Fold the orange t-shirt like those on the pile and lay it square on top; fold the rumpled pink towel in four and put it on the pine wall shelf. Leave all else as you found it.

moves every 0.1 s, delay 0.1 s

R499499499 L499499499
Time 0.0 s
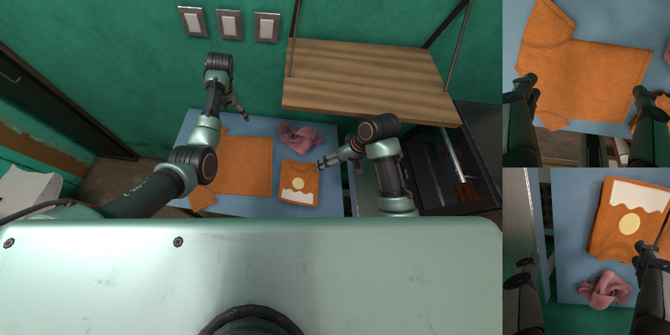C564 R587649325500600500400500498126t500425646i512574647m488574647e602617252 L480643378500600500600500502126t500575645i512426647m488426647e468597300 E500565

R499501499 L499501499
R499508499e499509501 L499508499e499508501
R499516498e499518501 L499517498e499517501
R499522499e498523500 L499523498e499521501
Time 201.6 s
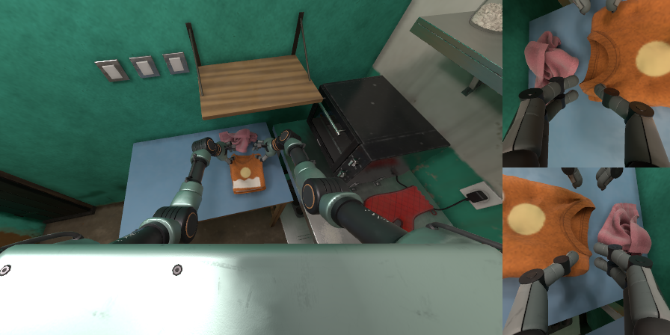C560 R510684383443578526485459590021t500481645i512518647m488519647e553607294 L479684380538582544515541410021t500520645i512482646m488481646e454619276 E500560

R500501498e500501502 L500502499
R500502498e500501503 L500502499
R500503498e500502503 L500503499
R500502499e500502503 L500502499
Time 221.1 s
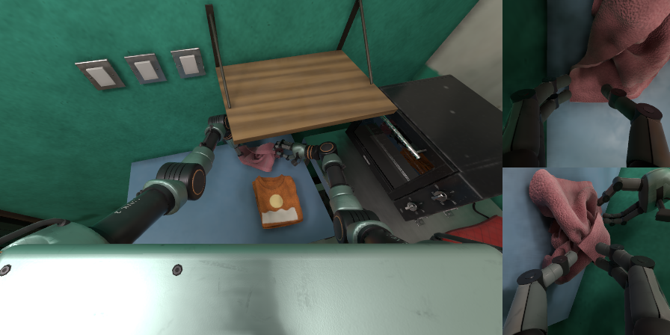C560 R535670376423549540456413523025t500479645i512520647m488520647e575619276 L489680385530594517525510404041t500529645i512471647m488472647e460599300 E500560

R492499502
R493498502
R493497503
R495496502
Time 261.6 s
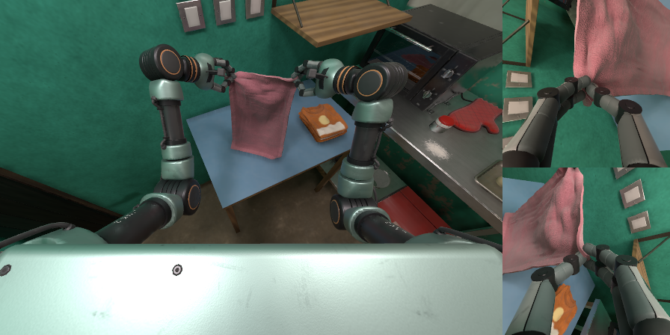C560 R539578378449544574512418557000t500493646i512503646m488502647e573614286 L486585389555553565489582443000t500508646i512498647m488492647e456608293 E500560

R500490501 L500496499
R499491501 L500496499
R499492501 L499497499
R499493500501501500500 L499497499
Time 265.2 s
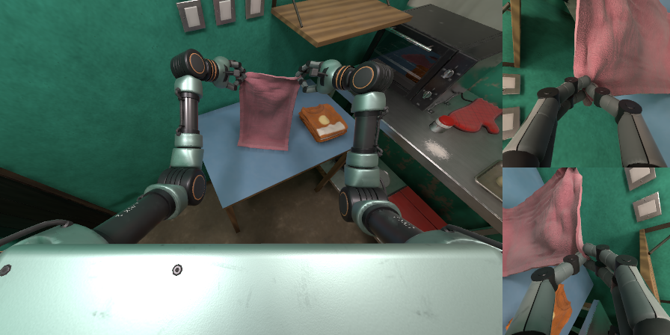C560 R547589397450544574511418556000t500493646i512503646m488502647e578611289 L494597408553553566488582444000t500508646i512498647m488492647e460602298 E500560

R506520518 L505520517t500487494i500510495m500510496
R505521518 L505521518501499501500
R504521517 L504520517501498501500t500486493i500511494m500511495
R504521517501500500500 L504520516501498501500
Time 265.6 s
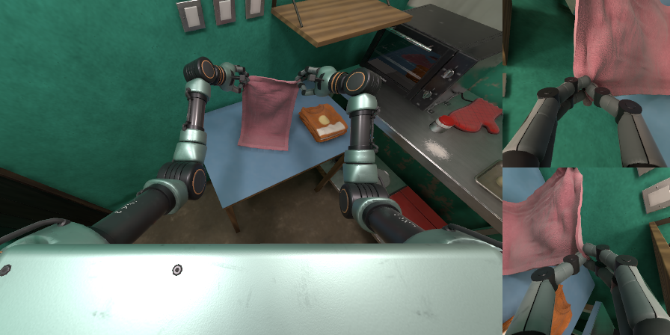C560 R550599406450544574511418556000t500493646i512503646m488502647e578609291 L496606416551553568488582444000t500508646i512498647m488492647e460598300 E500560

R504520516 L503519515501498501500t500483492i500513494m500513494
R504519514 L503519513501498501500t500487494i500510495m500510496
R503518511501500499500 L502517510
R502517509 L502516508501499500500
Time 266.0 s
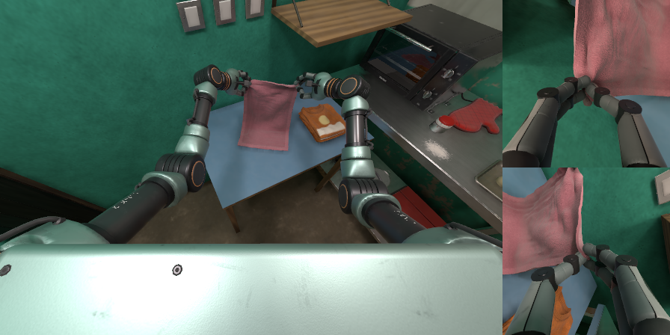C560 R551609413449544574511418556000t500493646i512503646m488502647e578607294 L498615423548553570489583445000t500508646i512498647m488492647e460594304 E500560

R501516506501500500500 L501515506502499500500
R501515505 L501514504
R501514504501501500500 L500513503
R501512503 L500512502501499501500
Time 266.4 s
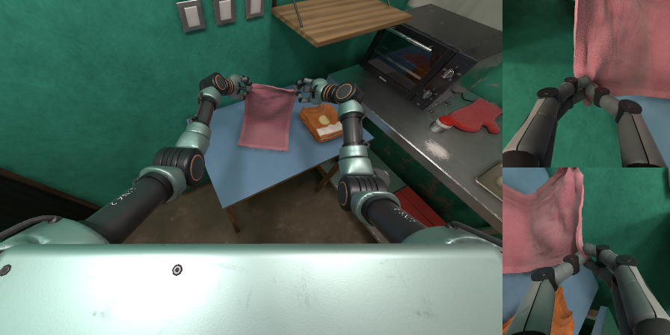C560 R552616417449543575511417555000t500493646i512503646m488502647e577606295 L499622427548552571489584446000t500508646i512498647m488492647e460591306 E500560

R500511502501500499500 L500511501
R499509501 L501510500
R500506500501500500500
L499500498
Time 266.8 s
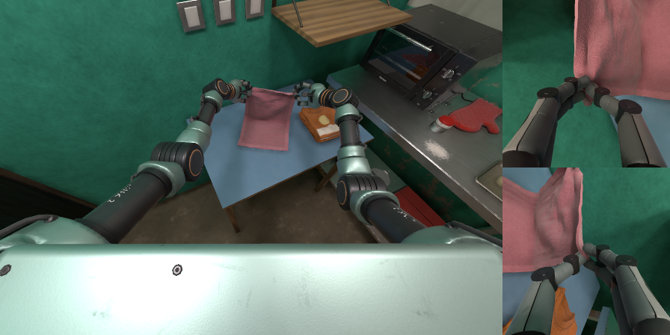C560 R553622419450542575510416554000t500493646i512503646m488502647e576606295 L499628429547552572489584447000t500508646i512498647m488492647e460588308 E500560

hold
R499498498
hold
hold
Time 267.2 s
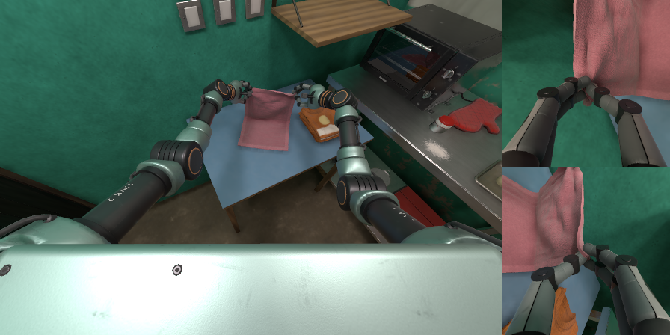C560 R553623419450542576510416553000t500493646i512503646m488502647e576606295 L499629429547552572489584447000t500508646i512498647m488492647e460587308 E500560

R499498499 L499498497
R498498499 L499497496
hold
R499498498
hold
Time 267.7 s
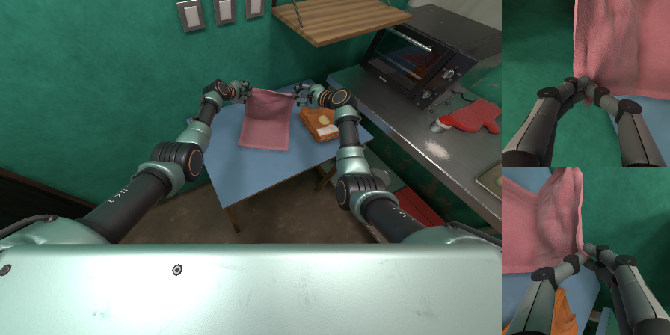C560 R552623419450542576510416553000t500493646i512503646m488502647e576606295 L499629428547552572489584447000t500508646i512498647m488492647e460588308 E500560

hold
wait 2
R500503497499499500500 L499502497500499500500
R500507496498498500500 L498506495499498500500
R500509495498498501500 L498509494498498500500
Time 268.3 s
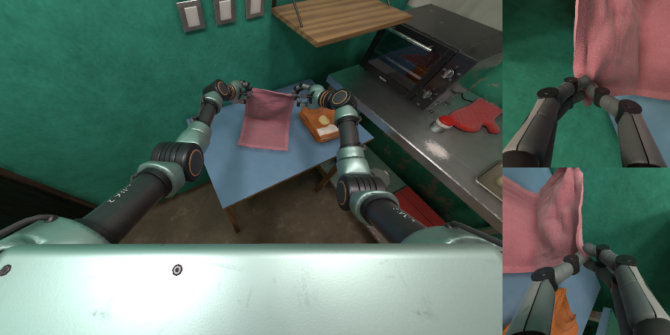C560 R552623419449542575510416554000t500493646i512503646m488502647e576606295 L499629429546552572489584447000t500508646i512498647m488492647e460588308 E500560

R500509494498498501500 L498508494497498500500
R499510493498497500500 L498509493497498500500
R499510492497497500500 L498509492497498500500
R500511490497498501500 L497510491497498500500
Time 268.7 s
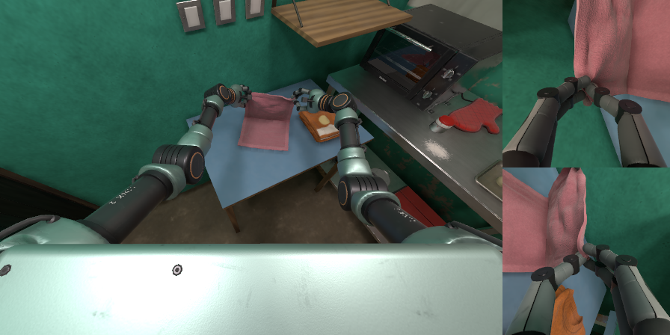C560 R552628417446544572509418557000t500493646i512503646m488502647e577606295 L498633427544555571491582443000t500508646i512498647m488492647e460590306 E500560

R499512489496498501500 L497510490497498500500
R498513486495499500500 L496511487496499500500
R498511484495500500500 L496510485495500500500
R497512482495500501500 L496512483495500500500
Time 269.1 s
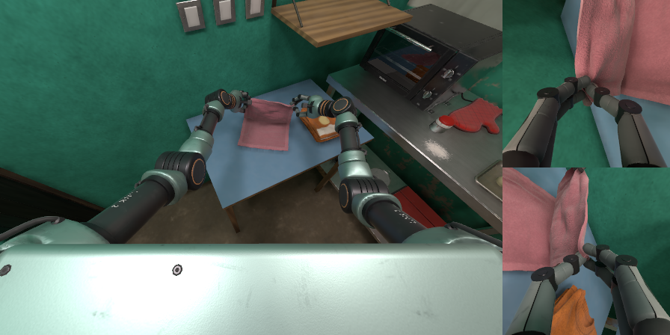C560 R552634412444548567508422562000t500493646i512503646m488502647e578608293 L498639423542558569492579439000t500508646i512498647m488492647e460594304 E500560

R497513480495500501500 L496512482494501500500
R497514480494500501500 L497512482494501500500
R498516480494500500500 L496513482494501501500
R497516480495500500500 L496514481495501500500
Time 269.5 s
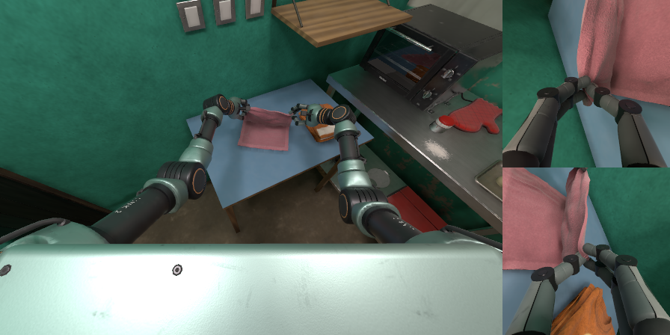C560 R551640404443553563509428568000t500493646i512503646m488502647e578612287 L496645416543564564492573432000t500508646i512498647m488492647e460599300 E500560

R497516479495501500500 L496513481495501500500
R497516480494501500500 L497515481494501500500
R497516482494500500500 L497514483495500500500
R498517483495500500500 L497514484495500500500
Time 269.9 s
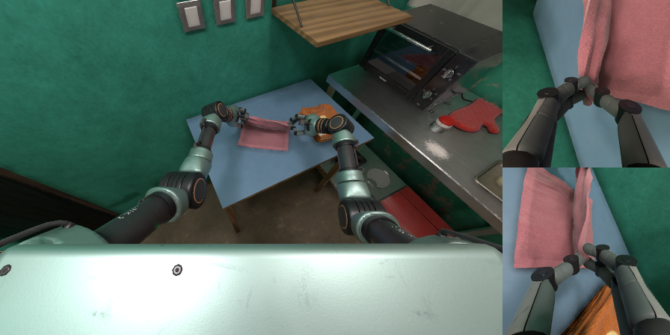C560 R550648396444558559509434574000t500493646i512503646m488502647e578616281 L495652408544569557491567426000t500508646i512498647m488492647e460604295 E500560

R498518484495501500500 L497515484494501500500
R498517486495501500500 L497513487495501500500
R498516487495500500500 L497514487495500500500
R499514489496500500500 L498512489496500500500i500510495
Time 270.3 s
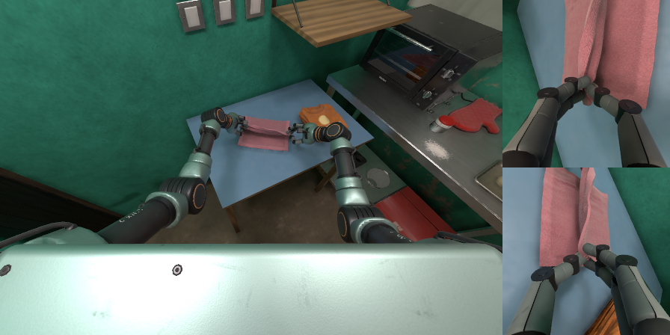C560 R550656389445563555510440579000t500493646i512503647m488502647e578618277 L494658402544574551490561421000t500508646i512498647m488492647e459607293 E500560

R499514490496501500500 L498512491496501500500
R499513491496501500500 L498511492496500501500
R499512492496500500500 L498510493496500501500
R499510494496500500500 L499509494496500500500
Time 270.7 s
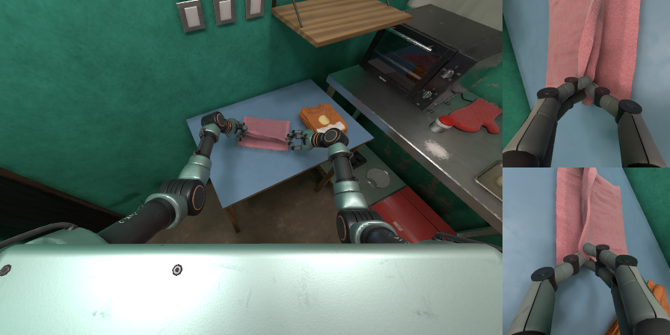C560 R549663385445566551511445583000t500493646i512503647m488502647e577619275 L493664398544577547490556418000t500508646i512498647m488492647e459607292 E500560

R499509495497500500500 L499508495497500500500
R499509495497500500500 L499508496497500501500
R499508495497501500500 L499507496
R499504497 L499503497499500500500
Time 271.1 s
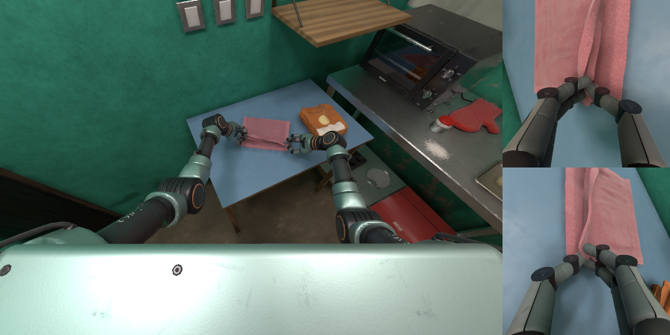C560 R549668383445568548511449585000t500493646i512503647m488502647e577619276 L493669396543580542489551415000t500508646i512498647m488492647e459606293 E500560

hold
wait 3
L499499499
R501499499 L499499500
hold
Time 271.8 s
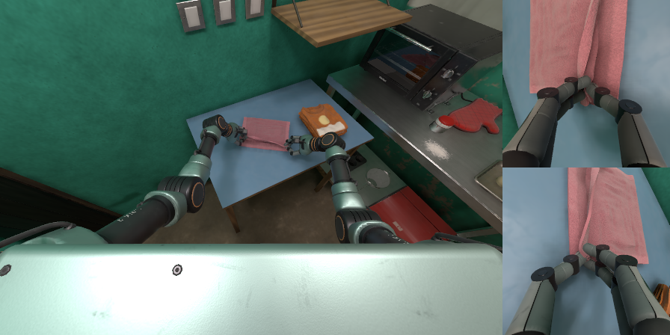C560 R549669383445569547511450586000t500493646i512503647m488502647e576619276 L493670396543580542489550414000t500508646i512498647m488492647e459606294 E500560

hold
L499499499
hold
R500499499499500499500t500524486 L499499499499500500500
R500499500495501498500t500516491i500489494m500488493 L499498497497500500500t500492496i500504497m500506497
R500499500490501498500t500500497i500504498m500504498 L498498494494499501500t500502498i500493499m500497498
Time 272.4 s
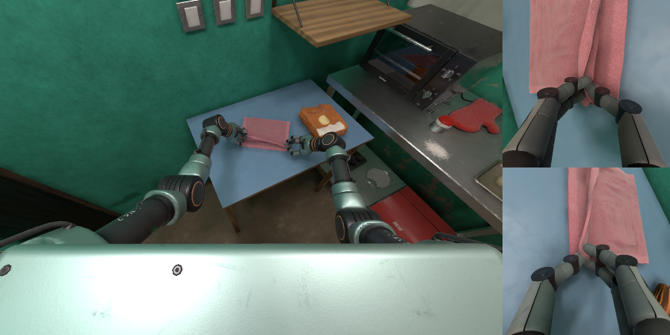C560 R549669383446569547511450586000t500493646i512503647m488502647e576619276 L493670396543580541489550414000t500508646i512498647m488492647e458605295 E500560

R499500498487502497500t500489500i500514500m500515500 L498499493491499502500t500509499i500486500m500492499
R499501495486502497500t500486500i500516500m500517499 L499499494490500503500t500510499i500484500m500491499
R499501493486502497500t500486501i500515501m500516500 L499498493490500504500t500510500i500485501m500492500
R498500492486501497500t500494500i500507500m500507500 L500499490491499504500t500504500i500493500m500496500
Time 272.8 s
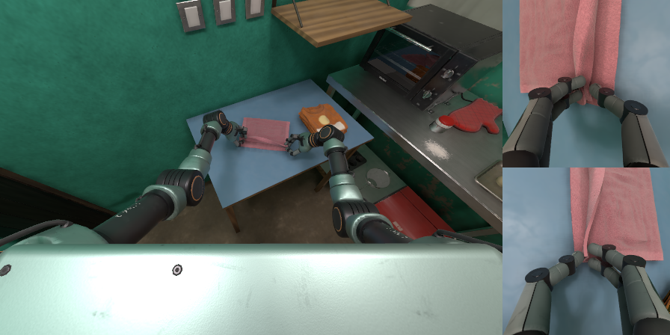C560 R549670382449579535512466593010t500486645i512513646m488513646e575617282 L493670394541586532489539409011t500515645i512488646m488486646e459602298 E500560

R497500489488501497500t500499500i500501500 L499499487492499502500i500498500m500499500
R498500487490501497500m500499500 L498499486494500501500i500501500m500501500
R498500487492501498500 L498500485
R498499489495500498500m500499500 L499500485498500500500m500502500
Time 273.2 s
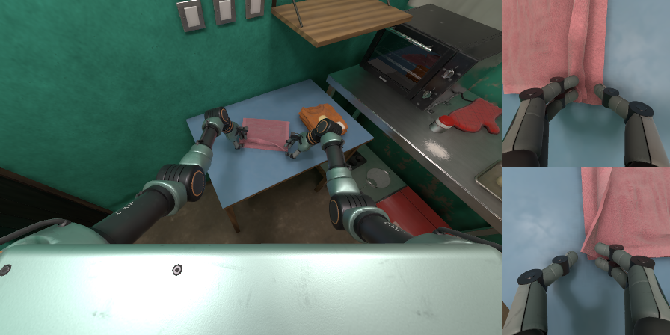C560 R549671377454586521512483598023t500480645i512519646m488520646e572615285 L492671389537590522488528405020t500519645i512482646m488481646e459600299 E500560

R498500489497500499500 L498500485497500500500
R498500490 L498499486
R498499492 L498499485499500500500t500496499i500504499m500504499
R498497492 L498499485t500492497i500506498m500507498
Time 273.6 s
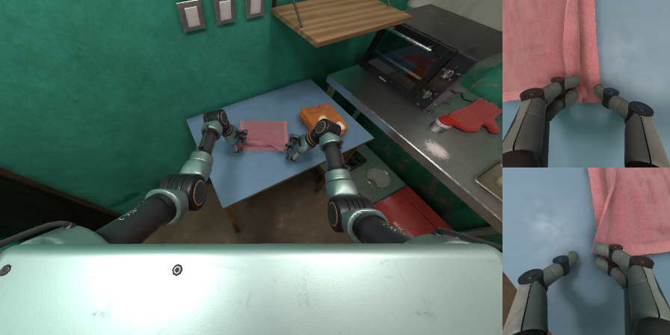C560 R548672373455588516512488598022t500480645i512519646m488519646e572616283 L492671384537591519488525404020t500519645i512482646m488482647e460606294 E500560

R498495491 L498497486499500499500t500500501i500500501m500501500
R499493492 L498494487t500502501i500498501
R499488493 L497489489500501499500m500497501
R499484494 L498484491
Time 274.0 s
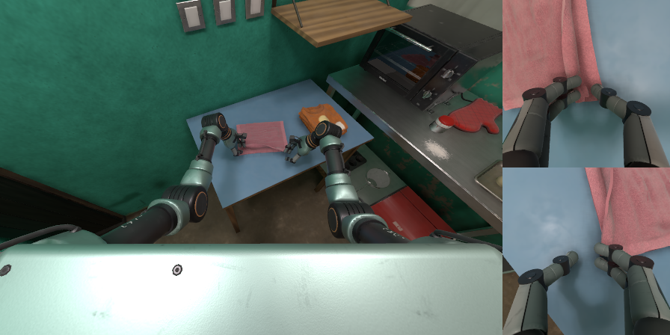C560 R548670370455588517512488598022t500480645i512519646m488519646e572618280 L491670378538591518488524404015t500516645i512485646m488484646e461610288 E500560

R499479495 L498479492500500499500
R499478496 L499477494500500498500
R499485497 L499485496
hold
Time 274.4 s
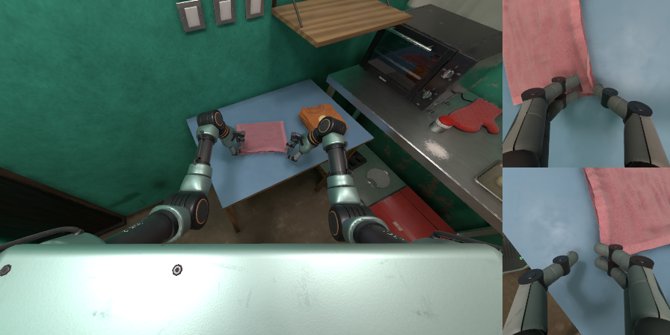C560 R547662368455588517513488598022t500480645i512519646m488519646e572618279 L490662375539590518488525404018t500518645i512483647m488483647e461613285 E500560

hold
R500499500 L500499500
hold
hold
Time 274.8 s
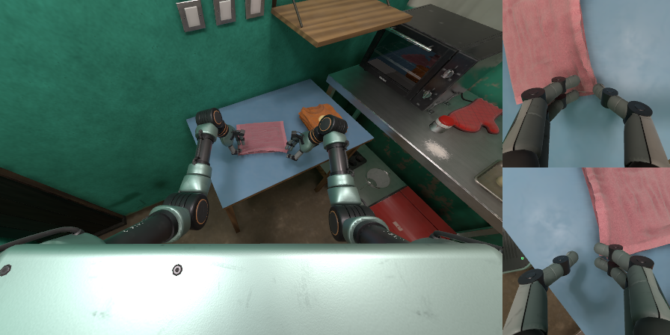C560 R547661368455588516512488598022t500480645i512519646m488519646e572618279 L490661374540590518488524404018t500518645i512483647m488483647e461613284 E500560

R499499505501499500500 L502498502499500500500
R498499512 L504499505498499499500
R497499517501498501500 L505500508498498499500
R497500519501498501500 L505501509498498500500
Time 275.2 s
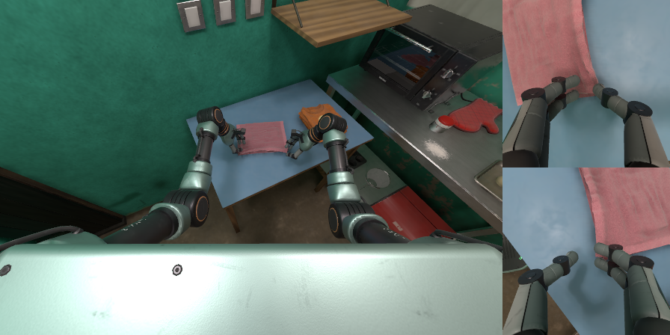C560 R547661371455588517512487599022t500480645i512519646m488519646e572617282 L491660376540590517489523403018t500518645i512483647m488483647e461611287 E500560

R497499521501498501500 L506501509497498500500
R497500521502497501500 L506501509497497499500
R497501521502497501500 L506502509497497499500
R497501519502497501500 L505504507497497499500
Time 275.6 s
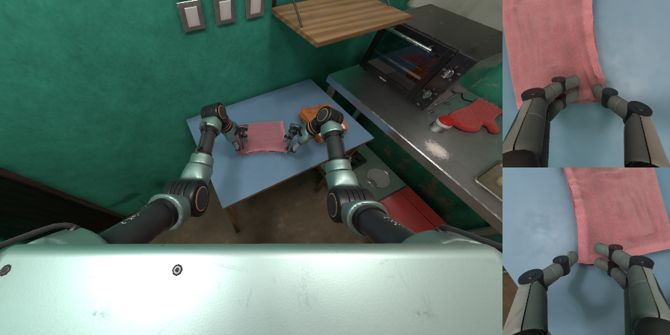C560 R546661380452586516508486599022t500480645i512519646m488519646e571611290 L494661380540590514492519402018t500518645i512483647m488483647e461607292 E500560

R498502516502497501500 L503505505497497499500
R499503512502497501500 L501505502497497499500
R499504506502498501500 L500506500
R500505502502498501500 L500508498
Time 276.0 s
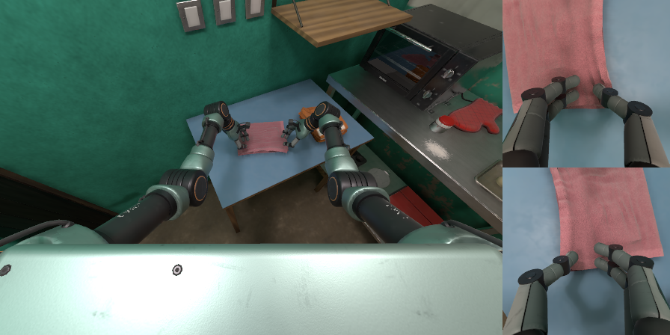C560 R545663387450585516504484599022t500480645i512519646m488519646e570604298 L496664383541590512497514401018t500518645i512483647m488483647e461602297 E500560

R500509499 L500509498
R500510498 L499509498
R499511498 L499508499
R500510499 L499506499
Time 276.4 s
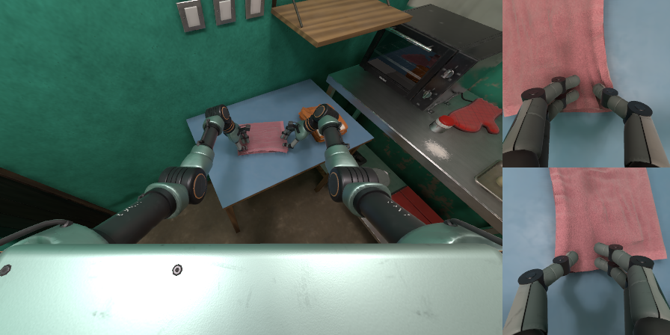C560 R545667388449584516502482598022t500480645i512519646m488519646e570602300 L496668383541590512497514401018t500518645i512483647m488483647e460601298 E500560

R500505499
R500501498 L500500498
L500499498
Rt500504499i500498499m500497499
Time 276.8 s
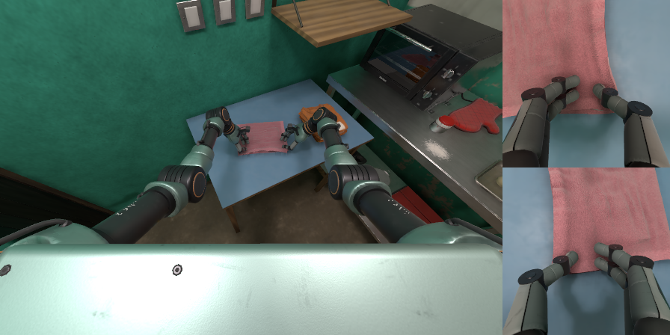C560 R545670388449584516502482598022t500480645i512519646m488519646e570601301 L496670383541590512497514401018t500518645i512483647m488483647e460601298 E500560

Rt500507498i500495499m500495499
R499499499t500508497i500494498m500494498
Rt500505498i500495499
R498499498t500495502i500503501m500503501 L500499498
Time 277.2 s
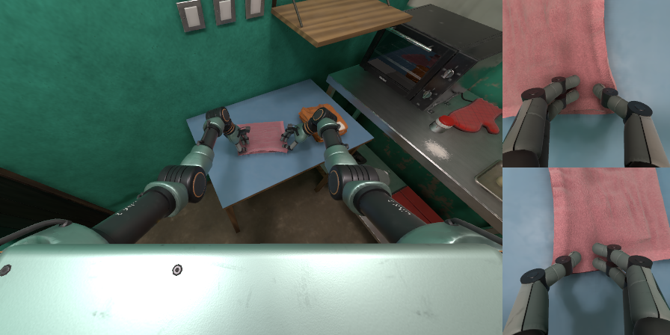C560 R545670388449585516502482598013t500486644i512515645m488515645e570601301 L496670383541590512497514401018t500518645i512483647m488483647e460601299 E500560

R500498498t500493503i500505502m500505502
L499498498
R500498499 L499498499
hold
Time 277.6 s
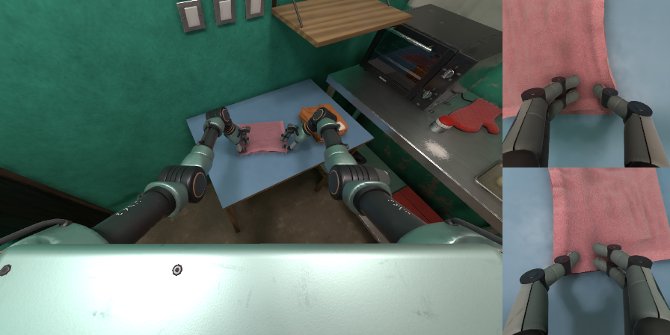C560 R545670388449585516502482598019t500482645i512518646m488518646e570601301 L496670383541590512497514401018t500518645i512483647m488483647e460601298 E500560

hold
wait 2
R499499498 L500499498
R499500498
R499501499 L500500498
